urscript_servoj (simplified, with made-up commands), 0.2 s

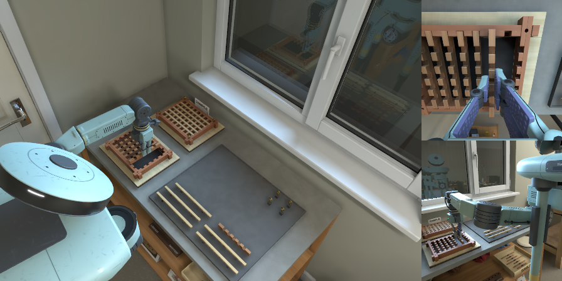R joints -106 104 86 102 75 92 -5, 515 398 74, -3 0 -100, 14 -99 0, 9. Torso joints 618. Base. Camera 141 -542 1250, 41 52 -75, 81 -58 4
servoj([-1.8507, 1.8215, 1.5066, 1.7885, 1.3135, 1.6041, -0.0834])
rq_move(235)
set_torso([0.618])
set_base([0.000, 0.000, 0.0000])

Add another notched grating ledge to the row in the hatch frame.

servoj([-1.8605, 1.8104, 1.5035, 1.7940, 1.3162, 1.5902, -0.0797])
rq_move(255)
